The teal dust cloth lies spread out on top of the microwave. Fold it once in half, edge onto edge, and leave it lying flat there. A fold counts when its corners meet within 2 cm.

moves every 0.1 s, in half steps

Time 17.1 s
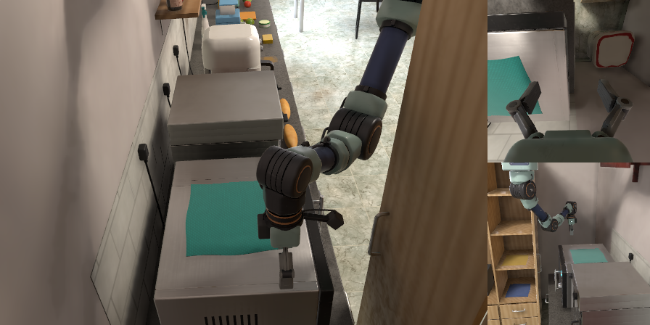C537 R513668387500600500503500400096e556632447

hold
R500494500
R500480500e500482500
R500464500e500464500
R500454500e500454500
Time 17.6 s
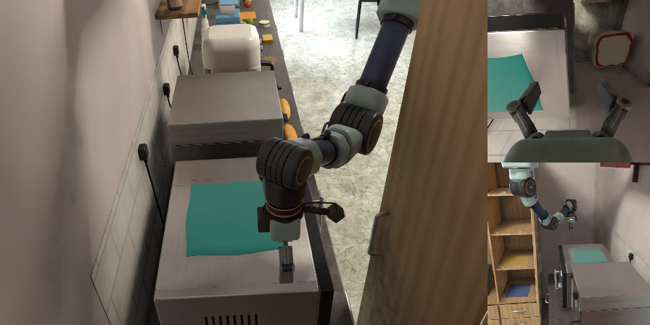C537 R513663387500600500503500400096e556628446

R500456500e500454500
R500464500e500458502
R500482500
hold
hold
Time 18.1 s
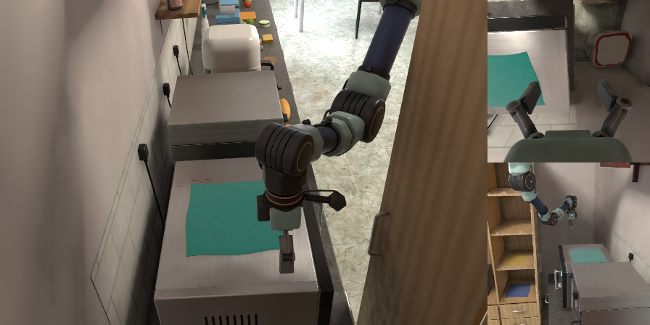C537 R513656388500600500503500400096e556621447

hold
hold
hold
B502494502
B505483506
B509468510
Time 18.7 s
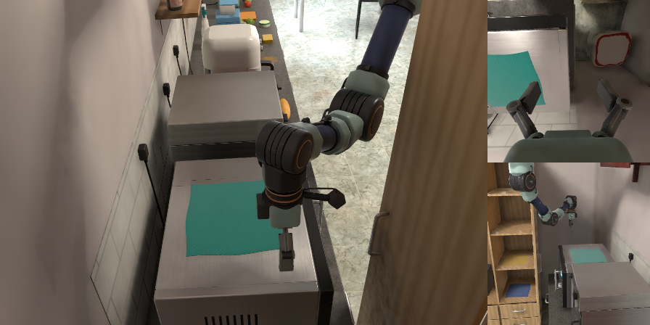C537 R513656389500600500504500400096e556621449

B512456514
B515447517
B517442519
B518441519
B516446517
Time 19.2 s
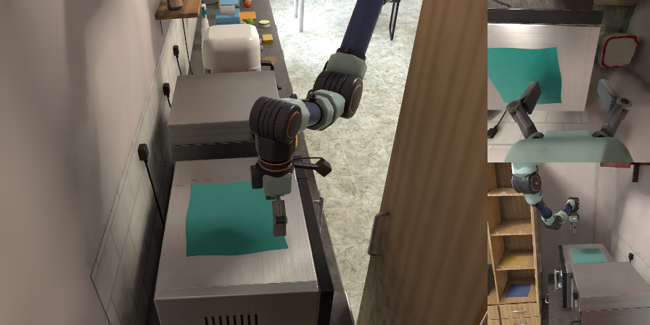C537 R511656412500600500510500400096e550621474

B514452515
B510463512
B506478508
hold
hold
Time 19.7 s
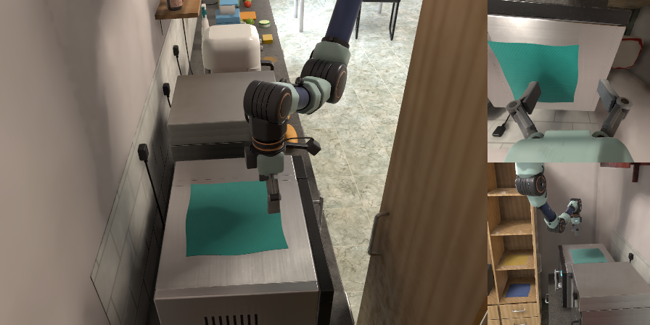C537 R508656426500600500513500401096e545621489

hold
hold
hold
R506516498502486500460
R514532495502472502460
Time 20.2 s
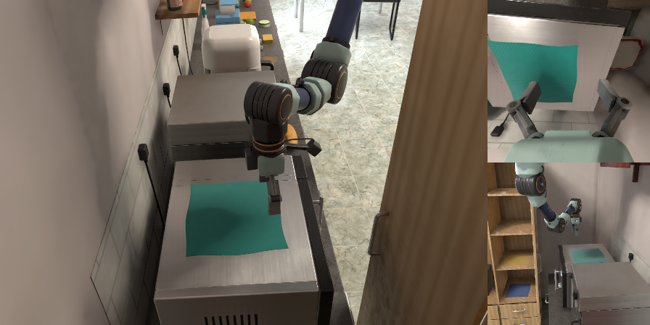C537 R509657425500600500517500401096e545621488

R518538493502466502460
R518538493502466502460
R515538491502466502460
R518538493504466502471
R516538493504468502500
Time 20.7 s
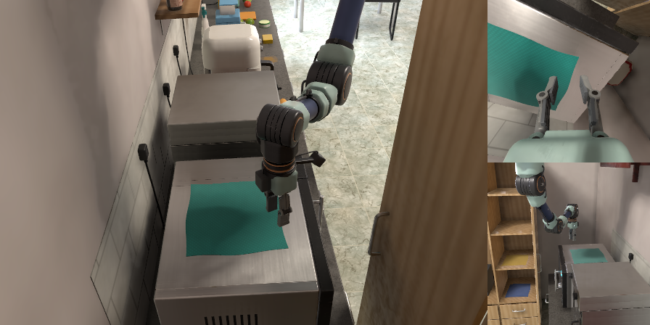C537 R513668423498600503546504411033e549622488

R516538493502468502500
R516538493502466502500
R516536493502466502500
R518536493502466502500
R518536495502468502500
